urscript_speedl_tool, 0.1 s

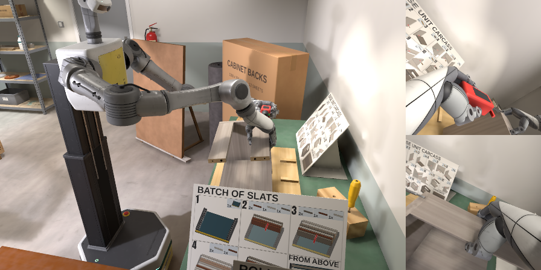R 185 502 912, -7 97 23, 97 12 -22, 31, tips 15 26 133, 23 78 133, 6 69 133, -12 74 130. L 265 501 1202, -21 -7 -98, -98 0 21, 35, tips 15 -27 133, 27 -78 136, 6 -78 136, -11 -66 131. Base. Camera 1509, -1 45 89, 100 3 0

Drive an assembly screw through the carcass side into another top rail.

speedl(in_tool([0.000, 0.000, 0.000, 0.00, 0.00, 0.00]), a=5) # right
rq_move(217) # right
set_thumb([0.000, 0.000, 0.000]) # right
set_index([0.000, 0.000, 0.000]) # right
set_middle([0.000, 0.000, 0.000]) # right
set_ring([0.000, 0.000, 0.000]) # right
speedl(in_tool([0.000, 0.000, 0.000, 0.00, 0.00, 0.00]), a=5) # left
rq_move(204) # left
set_thumb([0.000, 0.000, 0.000]) # left
set_index([0.000, 0.000, 0.000]) # left
set_middle([0.000, 0.000, 0.000]) # left
set_ring([0.000, 0.000, 0.000]) # left
set_base([0.000, 0.000, 0.00])
